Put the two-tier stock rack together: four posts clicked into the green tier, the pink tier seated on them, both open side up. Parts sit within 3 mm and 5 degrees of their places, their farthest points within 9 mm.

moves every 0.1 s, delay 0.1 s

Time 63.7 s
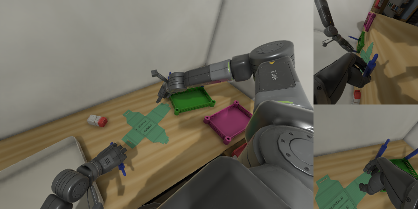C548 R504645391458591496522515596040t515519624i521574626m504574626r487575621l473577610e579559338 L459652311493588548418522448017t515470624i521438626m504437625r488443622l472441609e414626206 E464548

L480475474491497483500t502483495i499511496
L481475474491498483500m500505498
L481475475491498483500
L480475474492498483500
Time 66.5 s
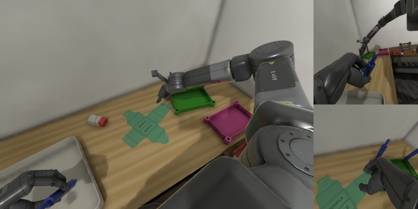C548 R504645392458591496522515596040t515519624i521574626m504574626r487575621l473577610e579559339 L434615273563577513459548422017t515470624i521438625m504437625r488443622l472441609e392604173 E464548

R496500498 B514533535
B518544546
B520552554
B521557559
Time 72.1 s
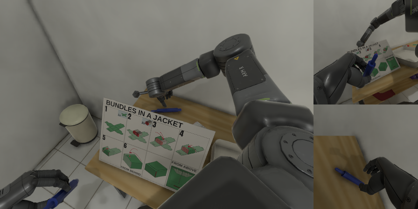C548 R514651390536593498502501600040t515519624i521574626m504574625r487575621l473577610e561558346 L439614272563576514459548422017t515470624i521438625m504438625r488443622l472441609e397602172 E464548

R503510498501495485500
R503511499501496487500
R503511499501497490500
R503510499500498494500
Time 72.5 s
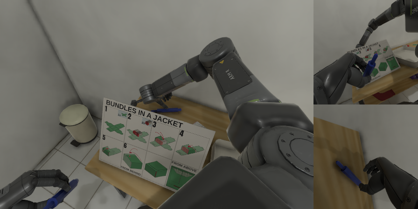C548 R516654389555584502496500600040t515519624i521574626m504574625r487575621l473577610e551561346 L439614272563576514459548422017t515470624i521438625m504438625r488443622l472441609e397602172 E464548

R503509499500498497500e485513498
R502505500500499499500
hold
L502501500500500500500
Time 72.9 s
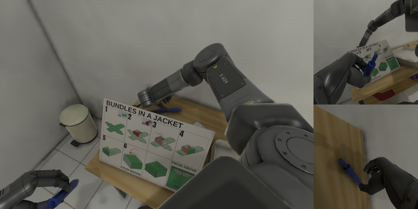C548 R516658389560580504493500600040t515519624i521574626m504574625r487575621l473577610e549565346 L439614272563576514459548422017t515470624i521438625m504438625r488443622l472441609e398602172 E464548

hold
L502500500
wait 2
R504501501
hold
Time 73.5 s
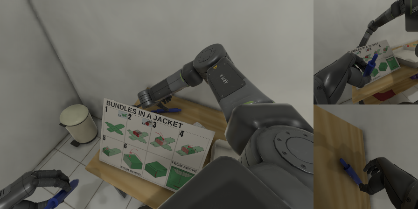C548 R516658389560580504493500600040t515519624i521574626m504574625r487575621l473577610e549565346 L439614272563576514459548423017t515470624i521438625m504438625r488443622l472441609e398602172 E464548

hold
hold
R502504499
R501509499500500499500
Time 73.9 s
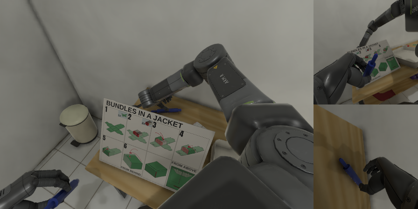C548 R517658390560580504493500600040t515519624i521574626m504574625r487575621l473577610e549565346 L439614272563576514459548423017t515470624i521438625m504438625r488443622l472441609e398602172 E464548

R501515499
R501518499
R502518500 Lt499489497
R502517499t500503500i500497500m500497500r500498500l500499500
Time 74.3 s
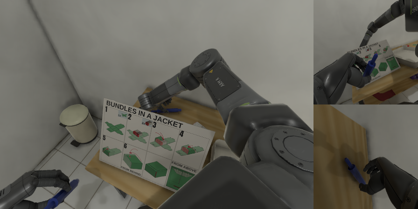C548 R517664390561579504494500600040t515519624i521574626m504574625r487575621l473577610e547568345 L439614272563576514459548423017t515470624i521438625m504438625r488443622l472441609e398602172 E464548

R502513500t500509500i500491500m500491500r500492500l500493500
R501509499t500512500i500487500m500488500r500489500l500490500
R501504500t500512500i500487500m500487500r500489500l500489500
Rt500509500i500494500m500494500r500490500l500492500
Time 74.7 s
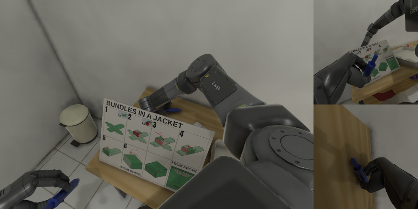C548 R517669390561579504493500600022t515528624i521565626m504565626r487566621l472569610e544572345 L439614272563576514459548423017t514470624i521438625m504437625r488443622l472441609e398602172 E464548

R502502499t500500499m500499499r500495500l500494500
Rt501507498i499494498m501499499r500494500l500494500
Rt502514495i499491497m501497498
R503499499t502520494i499489496m501496498
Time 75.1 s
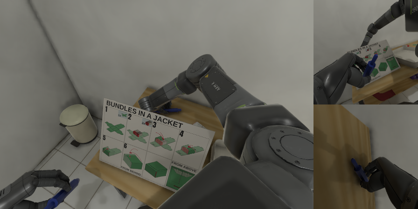C548 R516669390560580504493500600018t515529624i521562626m504562625r487557621l472559610e544572345 L439614272563576514459548423017t514470624i521438625m504437625r488443622l472441609e398602172 E464548

R503495499m500496498
R502489500500500501500t502516496m500495499r500499500l500498500 Lt501489497
R499483502500499502500t502512496i500490497m500496499
R495478505499499504500
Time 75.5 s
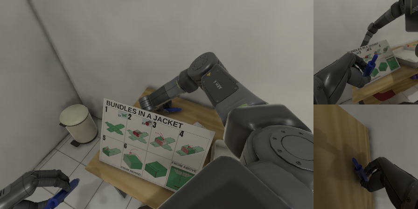C548 R517666390560580504493500600017t515530624i521563626m504562625r487556621l472558610e545571345 L439614272563576514459548423017t514470624i521438625m504437625r488443622l472441609e398602172 E464548

R492475508498498507500t501513496
R486474511497496510500
R481475513496495513500
R476476512495494516500
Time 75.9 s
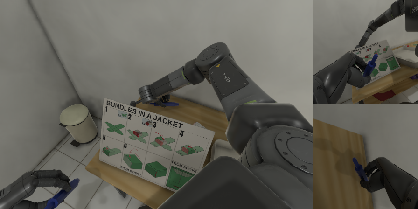C548 R511656393551586504489502599017t515530624i522563626m504561625r487555621l472557610e550564346 L439614272563576514459548423017t514470624i521438625m504437625r488443622l472441609e398602172 E464548

R473477510495494517500
R471477507495494517500
R468477503496494518500
R466478499496494518500
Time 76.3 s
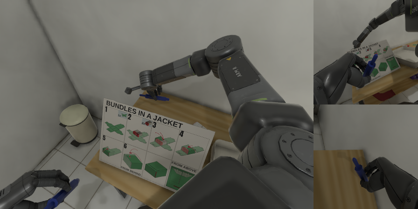C548 R498647397529596501480506598017t515530624i522562626m504561625r487555621l472557610e556558346 L439614272563576514459548423017t514470624i521438625m504437625r488443622l472441609e398602172 E464548

R464479496496494518500
R463479493496494517500 Lt502489497
R461479490496494518500
R460480488496494518500
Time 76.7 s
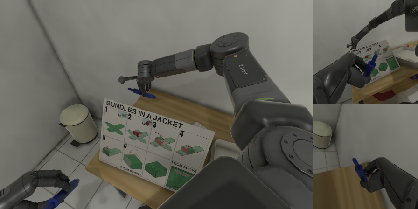C548 R482638395505600497470505595017t515530624i522562626m504561625r487555621l472557610e558556346 L439614272563576514459548423017t515470624i521438625m504437625r488443622l472441609e398602172 E464548

R459481486497494518500
R458481484497494518500
R458481483497494518500
R459481484497494518500
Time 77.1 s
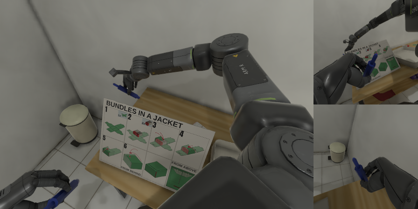C548 R463630390481598492462500592017t515530624i522562626m504561625r487555621l472557610e557557346 L439614272563576514459548423017t515470624i521438625m504438625r488443622l472441609e398602172 E464548

R459481485498493518500
R463483488499493517500e474505502
R468485491499494515500
R475488494499495513500t501514496
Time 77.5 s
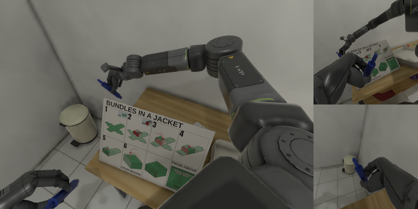C548 R446622384460590486454493588017t515530624i522562626m504561625r487555621l472557610e554558346 L439614272563576514459548423017t515470624i521438625m504438625r488443622l472441609e398602172 E464548

R482490496499496510500t501513497
R491495499500498506500
R497497499
hold
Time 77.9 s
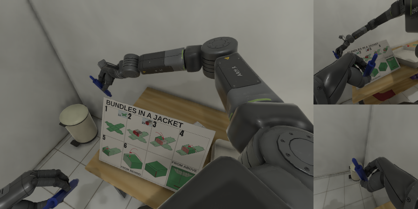C548 R438618383450585484451488586017t515530624i521562626m504561625r487555621l472557610e551559347 L439613272563576514459548423017t515470624i521438625m504438625r488443622l472441609e398602172 E464548

hold
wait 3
R502502498
hold
hold
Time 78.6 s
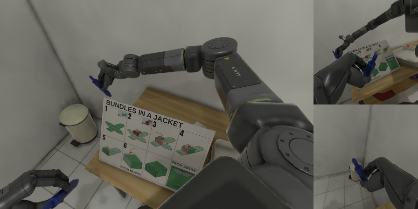C548 R438618383450585484451488586017t515530624i521562626m504561625r487555621l472557610e551559347 L439613272563576514459548423017t515470624i521438625m504438625r488443622l472441609e398602172 E464548

hold
hold
B497497495
B491492486
B484486475
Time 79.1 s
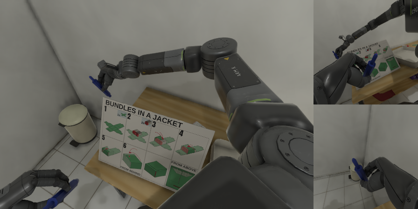C548 R439618383450585484451488586017t515530624i521562626m504561625r487555621l472557610e551560347 L440614272563576514459548423017t515470624i521438625m504438625r488443622l472441609e398602171 E464548

R507499499500500501500 B478481465
B472476456
R504500498 B466471449
B460466443
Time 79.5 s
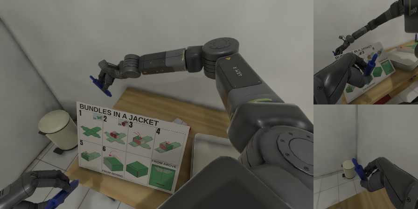C549 R439619381450585483451488586017t515530624i521562626m504561625r487555621l472557610e548559344 L440613270563576513459548422017t515470624i521438625m504438625r488443622l472441609e397602166 E464548

B456463435
R503496484 B453462427
R500502488t502514496 Lt500488496 B448460419
R507513505498500499500 Lt500489497 B445459417
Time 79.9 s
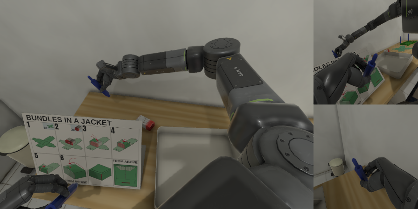C548 R439616381450585485451486586017t515530624i522562626m504561625r487555621l472557610e547560350 L440614270563576514459549423017t515470624i521438625m504438625r488443622l472441609e398601167 E464548

R506510511t502513496 B447458419
R501504507 B449458420
B450459421
R498497494 B451460423
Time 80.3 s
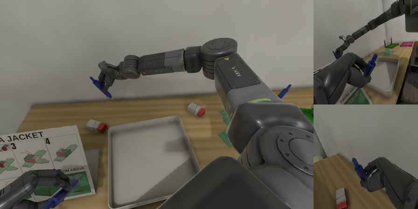C549 R438620382450585483451489586017t515530624i522562626m504561625r487555621l472557610e543560346 L439614271563576513459548422017t515470624i521438625m504438625r488443622l472441609e395603168 E464548

R498499495501501500500t501514496 B451461426
Rt501513496 B454463431
R492505502 B460468438
B466472446
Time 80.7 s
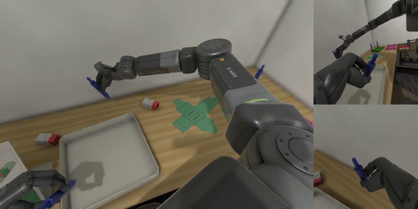C548 R433619383449585484451488586017t515530624i522562626m504561625r487555621l472557610e535561349 L434614273563577514459548422017t515470624i521438625m504438625r488443622l472441609e389603171 E464548

Rt501514496 B471476454
Rt501513496 B477480463
B483484472
B489490482
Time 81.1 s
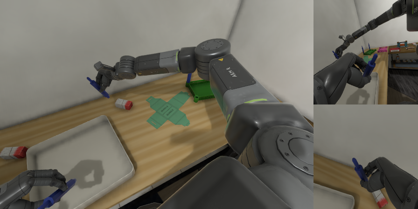C548 R433619384450585484451488586017t515530624i522562626m504561625r487555621l472557610e539561348 L434614273563577514459548422017t515470624i521438625m504438625r488443622l472441609e392603172 E464548

B495496492
B500498495
B504497490
B507495480
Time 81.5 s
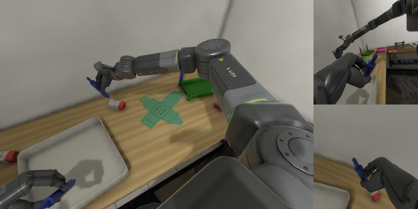C548 R433619384450585484451488586017t515530624i522562626m504561625r487555621l472557610e542561348 L434614273563576514459548423017t515470624i521438625m504438625r488443622l472441609e393603173 E464548

B509492470
B511490462
B514487454
B516485447
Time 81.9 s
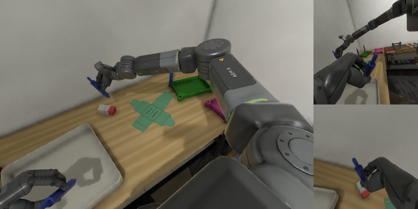C548 R434619384450585484451488586017t515530624i522562626m504561625r487555621l472557610e540561347 L435614273563576514459548422017t515470624i521438625m504438625r488443622l472441609e394603171 E464548

B517484441
B519482435
B520480430
B521479426
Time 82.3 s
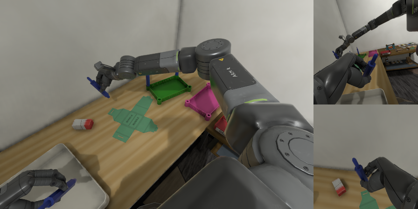C548 R434619384450585484451488586017t515530624i522562626m504561625r487555621l472557610e540561347 L435614273563576514459548423017t515470624i521438625m504438625r488443622l472441609e395603169 E464548

B522478421
B523477419
B524476417
B524477418
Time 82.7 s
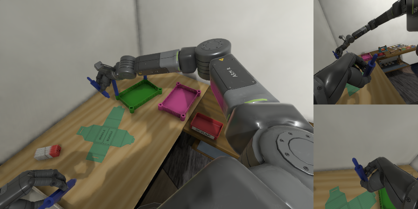C548 R434619384450585484451488586017t515530624i522562626m504561625r487555621l472557610e539561347 L435614273563576514459548422017t515470624i521438625m504438625r488443622l472441609e395603168 E464548

B524477417
B523477418
B522478422
Lt501488497 B522479425
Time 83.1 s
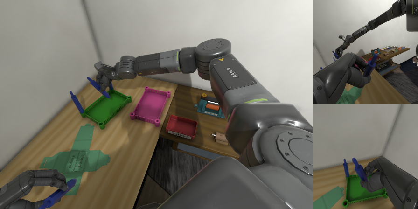C548 R434619383450585484451488586017t515530624i522562626m504561625r487555621l472557610e539561347 L435614273563576514459548422017t515470624i521438625m504438625r488443622l472441609e395603168 E464548

B521480429
B519481434
B517483440
B516485446
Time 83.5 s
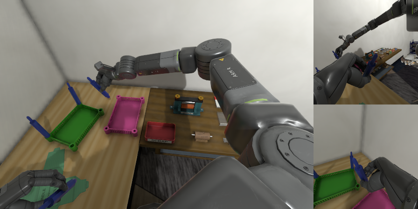C548 R434619383450585484451488586017t515530624i522562626m504561625r487555621l472557610e540561347 L435614273563576513459548422017t515470624i521438625m504438625r488443622l472441609e395603169 E464548

B514488454
B511490462
B509492470
B506494479
